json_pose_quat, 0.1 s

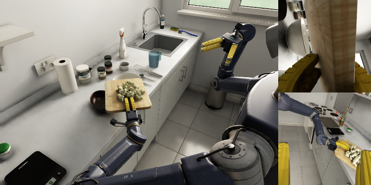R 331 -226 1324, 16 96 -24, 98 -13 14, 110. L 606 72 1065, 79 -60 14, -11 8 99, 15. Camera 47 580 1700, 55 -58 -61, -73 -69 0
{"right": {"position": [0.331, -0.226, 1.324], "rotation": [0.366, -0.562, -0.550, -0.497], "gripper": 0.110}, "left": {"position": [0.606, 0.072, 1.065], "rotation": [0.674, 0.589, 0.292, 0.338], "gripper": 0.015}}

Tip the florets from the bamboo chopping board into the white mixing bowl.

{"right": {"position": [0.330, -0.226, 1.324]}, "left": {"position": [0.606, 0.071, 1.070], "rotation": [0.681, 0.581, 0.290, 0.340], "gripper": 0.000}}
